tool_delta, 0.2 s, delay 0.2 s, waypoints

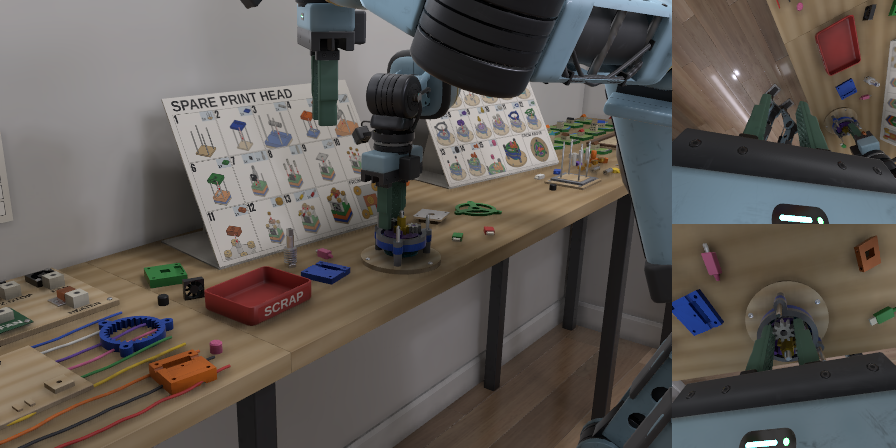R 93 362 1164, 0 100 0, 65 0 76, 25. L -14 129 833, -1 100 1, -18 -1 98, 33. Base. Camera 429, 0 30 95, 100 0 0

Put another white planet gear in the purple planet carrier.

R500500505500500500475 L500500500 B500500500
